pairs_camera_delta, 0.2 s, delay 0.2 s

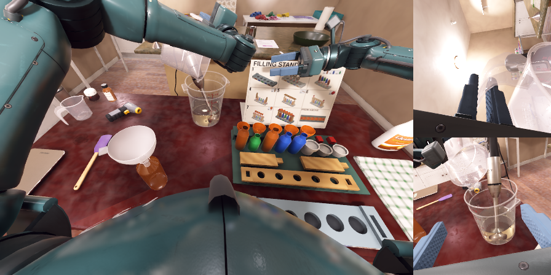R 227 -242 461, -91 -7 40, 32 -72 61, 100. L -12 -357 420, -42 -78 47, -40 62 67, 12. Base. Head 5 50. Camera 516, 0 -65 -76

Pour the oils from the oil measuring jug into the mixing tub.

R: position x=+0 y=+0 z=+0 | L: position x=-46 y=+2 z=-7 rotation rx=+1.3 ry=+10.5 rz=-8.8 grip=-12 | base forward=+0 left=+0 turn_left=+0.0
